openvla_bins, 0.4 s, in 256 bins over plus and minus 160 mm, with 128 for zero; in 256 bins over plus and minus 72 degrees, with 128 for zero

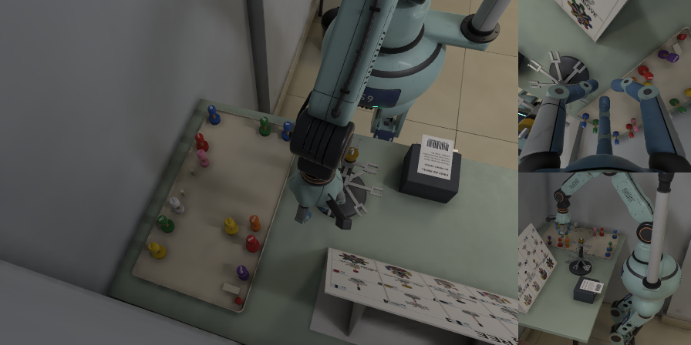R 108 68 747, 7 47 88, -100 -2 9, 23, tips 0 -20 146, 17 10 146, -17 10 146. Base. Camera 1677, -7 -45 -89

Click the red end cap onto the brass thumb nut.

128 128 128 128 128 128 42 128 128 128 128 128 128 128 128 128 129 76 128
